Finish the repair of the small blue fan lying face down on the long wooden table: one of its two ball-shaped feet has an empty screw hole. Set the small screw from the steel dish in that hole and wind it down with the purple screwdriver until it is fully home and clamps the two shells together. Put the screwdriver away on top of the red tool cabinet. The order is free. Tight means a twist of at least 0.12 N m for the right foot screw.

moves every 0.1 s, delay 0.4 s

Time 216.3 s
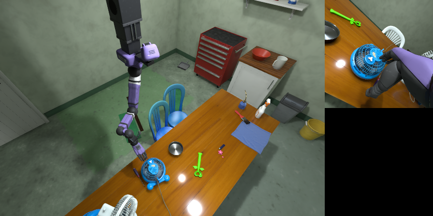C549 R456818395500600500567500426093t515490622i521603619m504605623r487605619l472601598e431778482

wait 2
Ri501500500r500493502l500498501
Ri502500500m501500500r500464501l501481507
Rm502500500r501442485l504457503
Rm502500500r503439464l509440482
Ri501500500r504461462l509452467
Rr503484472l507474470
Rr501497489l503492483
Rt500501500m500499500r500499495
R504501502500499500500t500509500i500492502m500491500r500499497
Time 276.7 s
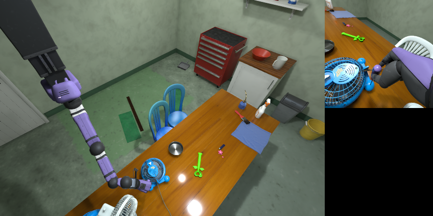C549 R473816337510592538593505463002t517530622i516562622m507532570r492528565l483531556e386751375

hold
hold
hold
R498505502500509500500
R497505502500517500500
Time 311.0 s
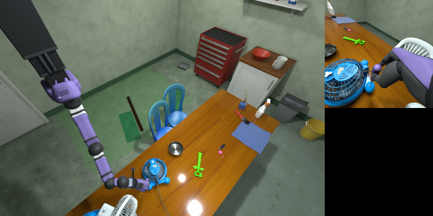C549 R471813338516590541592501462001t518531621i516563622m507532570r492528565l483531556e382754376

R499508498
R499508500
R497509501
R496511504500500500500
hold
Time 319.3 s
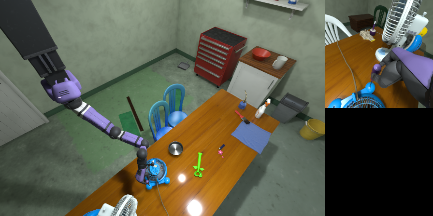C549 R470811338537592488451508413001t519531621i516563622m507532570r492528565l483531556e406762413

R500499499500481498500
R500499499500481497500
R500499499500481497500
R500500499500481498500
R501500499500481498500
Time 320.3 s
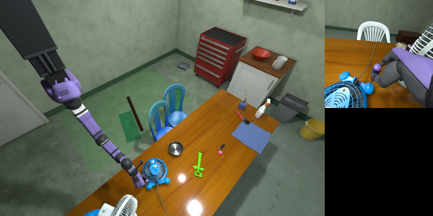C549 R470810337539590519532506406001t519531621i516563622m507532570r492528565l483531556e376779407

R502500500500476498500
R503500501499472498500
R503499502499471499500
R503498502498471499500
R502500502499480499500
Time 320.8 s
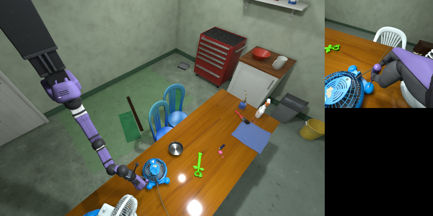C549 R470811337532589531564504423001t519531621i516563622m507532570r492528565l483531556e376773394

R501501501
R499504502501498500500
R500503501
R501501499
hold
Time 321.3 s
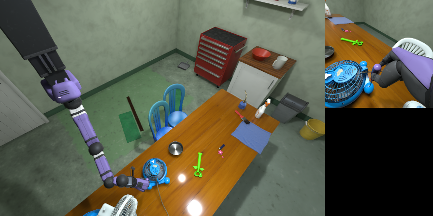C549 R471811338517590539592500460001t519531621i516563622m507532570r492528565l483531556e381756377

hold
hold
hold
R501500499
R501501499
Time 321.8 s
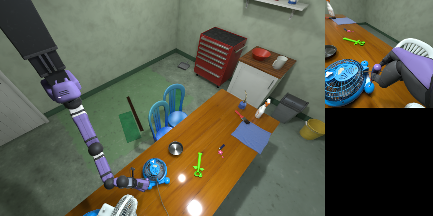C549 R471812338517590540592500462001t519531621i516563622m507532570r492528565l483531556e382755376

R501501499
hold
R500501500
R500502500
R500503500
R500502500
R500502500
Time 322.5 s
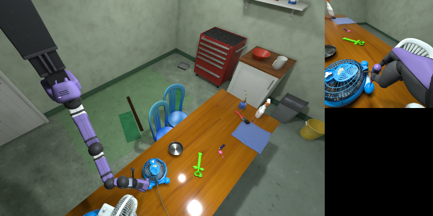C549 R471812338517590541592500462001t519531621i516563622m507532570r492528565l483531556e382754376

R500504499
R499505499
R498505498
R498507498
R498508498
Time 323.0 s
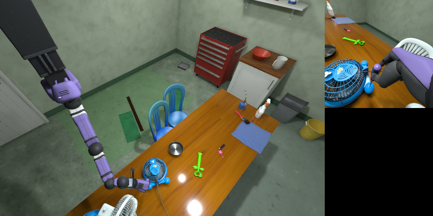C549 R471813338517590540592500462001t519531621i516563622m507532570r492528565l483531556e382754376

R497508499
R496509501
R495509504
R494510507
R494510507
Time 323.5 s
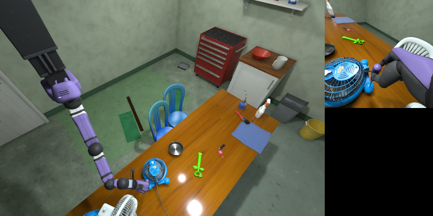C549 R471816337517590540592500462001t519531621i516563622m507532570r492528565l483531556e382753375

R496508505500500501500
hold
hold
R497509503503511503500
R496510502505523504500
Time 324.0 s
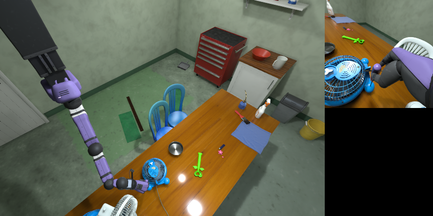C549 R469818337518590540592499461001t520531621i516563622m507532570r492528565l483531556e381756376

R495510504505528504500
R494510504503529503500
R494510505503530503500
R495510506503530503500
R496510505502529503500
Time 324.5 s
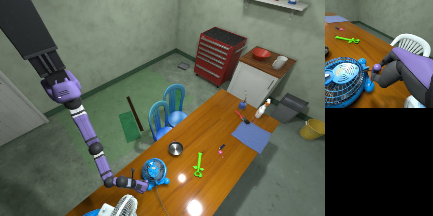C549 R469818337522589539585502448001t520531621i516563622m507532570r492528565l483531556e378763382

R496509506502528503500
R496509507502526503500
R497509506502525503500
R498509506501524504500
R498509506501524504500
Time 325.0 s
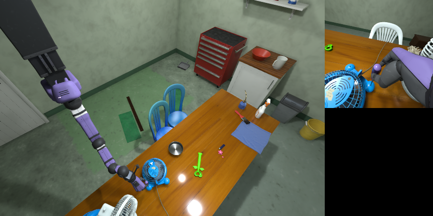C549 R468818336538589527548507412001t519531621i516563622m507532570r492528565l483531556e374777401

R498509507502525503500
R498509506502527503500
R499509506502529504500
R500509507502530505500
R499509507502530505500
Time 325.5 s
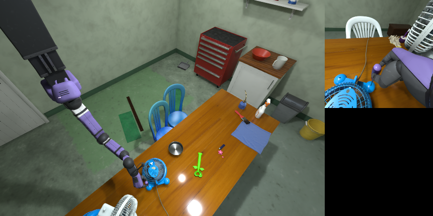C549 R468818336544589511505509401001t519531621i516563622m507532570r492528565l483531556e379779412

R499509506502528504500
R499509506502527504500
R498509505502520503500
hold
R495509504501503502500
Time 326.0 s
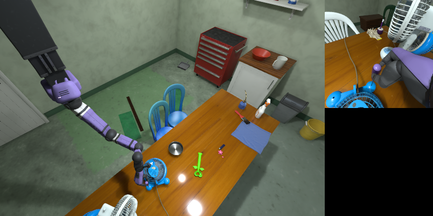C549 R468818337541591491456511411001t519531621i516563622m507532570r492528565l483531556e399768414

hold
hold
hold
R499505500501494500500
R500501498501489500500
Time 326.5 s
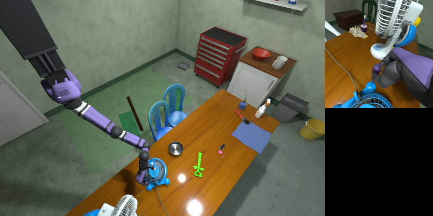C549 R468818337534592481433510426001t519531621i516563622m507532570r492528565l483531556e411756412

R499497499501490500500
R502493502501493499500
R503491504
R503490503
R503489503500499500500
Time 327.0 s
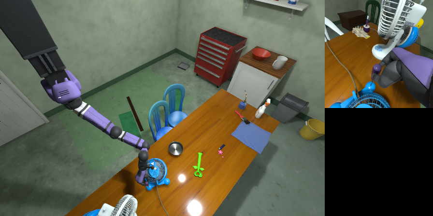C549 R468818336535592484439510421001t519531621i516563622m507532570r492528565l483531556e409759412

R501489501500496500500
R500492498499484498500
R499496497499471497500
R497500497499465498500
R499498497499469497500
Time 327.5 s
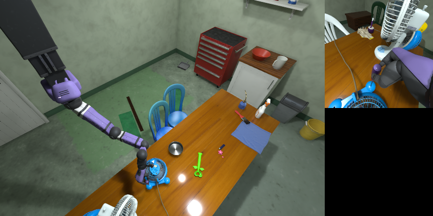C549 R469813338537592487444511418001t519531621i516563622m507532570r492528565l483531556e407760413

R499498499499476497500
R499499500500480498500
R501499499500481498500
R500499498500482498500
R500500500500482498500
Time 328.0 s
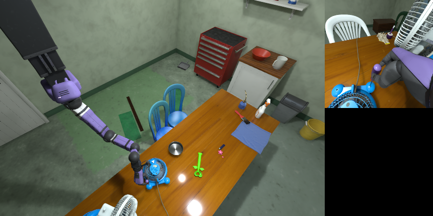C549 R469811337542591504486511402001t519531621i516563622m507532570r492528565l483531556e391773413

R501500499500482498500
R500500499500481498500
R500500499500480497500
R500500499500479497500
R501500499501479498500
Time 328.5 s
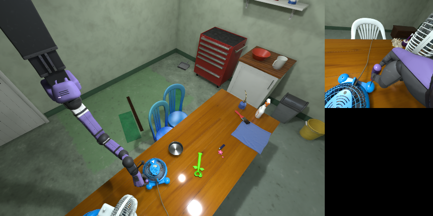C549 R469810337540590517520510403001t519531621i516563622m507532570r492528565l483531556e379779409

R501500499501479498500
R502500499500479498500
R502500500500476499500
R503500501499474499500
R503499501498473499500
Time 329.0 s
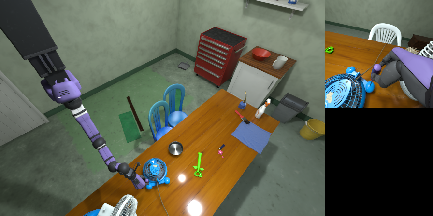C549 R470811337534589530553507416001t519531621i516563622m507532570r492528565l483531556e376775397

R502500503498473499500
R502499502499480499500
R501501501500491499500
R500504502
R500503500
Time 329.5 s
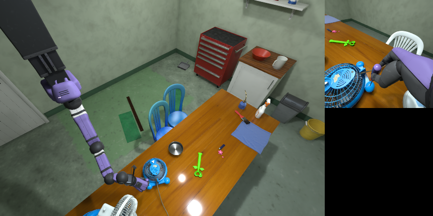C549 R470811338520589540584505446001t519531621i516563622m507532570r492528565l483531556e380762382

R500501499
hold
hold
hold
hold
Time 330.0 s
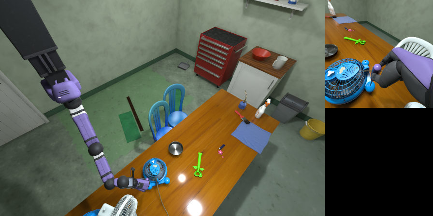C549 R471812338514590542593503462001t519531621i516563622m507532570r492528565l483531556e383753375

R502499499
R504499497
hold
R501501499
hold
R500501500
hold
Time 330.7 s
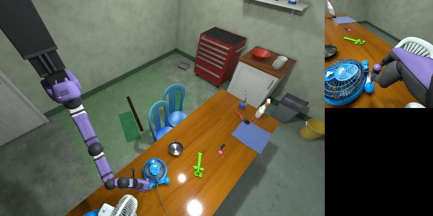C549 R472812338514590542593503462001t519531621i516563622m507532570r492528565l483531556e383752374

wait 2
R500500500
R500501500
R500502500
R500502500
R500502500
R500502500
R500503500
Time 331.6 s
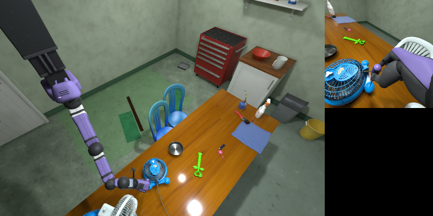C549 R471812338514590542593503462001t519531621i516563622m507532570r492528565l483531556e384751374

R500503499
R499504498
R498505498
R498507499t502538479
R498508498
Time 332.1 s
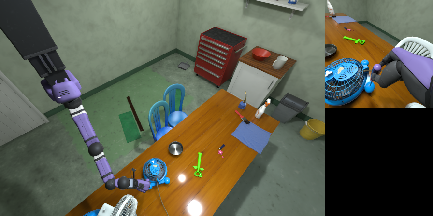C549 R471814338514590542593503462001t519531621i516563622m507532570r492528565l483531556e384751374

R497508499
R496508501
R496509504
R495510506
hold
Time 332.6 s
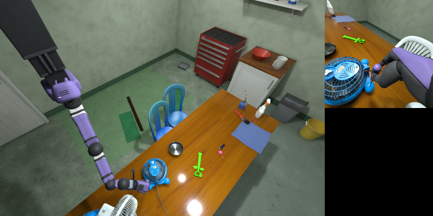C549 R471816337514590542593503462001t519531621i516563622m507532570r492528565l483531556e384750373

hold
hold
R495509504502509502500
R492510504503518502500
R491511506503523501500
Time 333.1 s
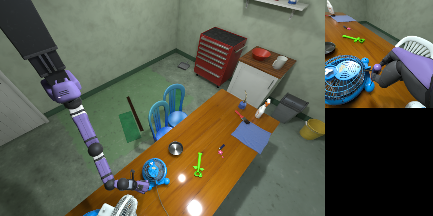C549 R470818337515590541593502462001t519531621i516563622m507532570r492528565l483531556e382752374

R493511504503525502500
R494511505504527503500
R494511504504528503500
R495511505503528503500
R496510505503528503500
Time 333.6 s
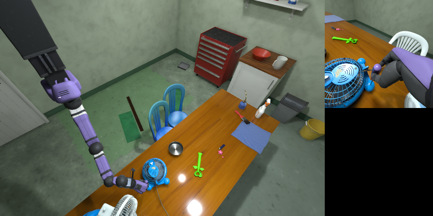C549 R469818336523589539583503444001t518531621i516563622m507532570r492528565l483531556e378764383

R496510506503527503500
R496510506502526503500
R497509507502524504500
R498509508502524504500
R498509507501524504500
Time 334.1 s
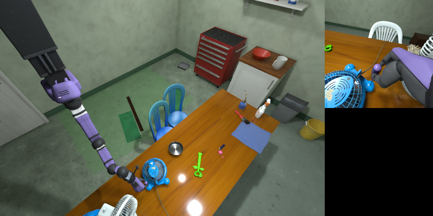C549 R468818335538588529546509412001t518531621i516563622m507532570r492528565l483531556e374777401

R498509507501525504500
R499509506502526504500
R499510506502528505500
R499510506502528505500
R499509507502528505500
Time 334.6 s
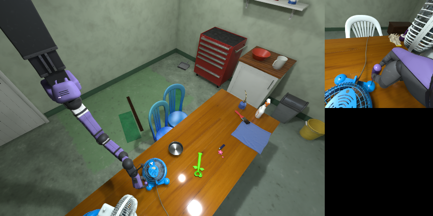C549 R467818335545588513504512401001t518531621i516563622m507532570r492528565l483531556e379779412

R498509507502528505500
R499509507502526505500
R499510506502524504500
R498509505502520504500
R497509506502511503500
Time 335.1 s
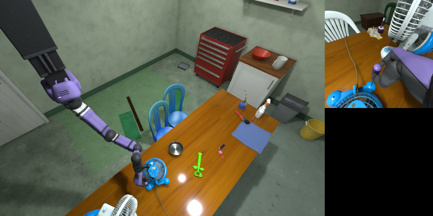C549 R467818336542590493457513411001t518531621i516563622m507532570r492528565l483531556e397769413

hold
hold
hold
R499506501501495500500
R500501498501490500500
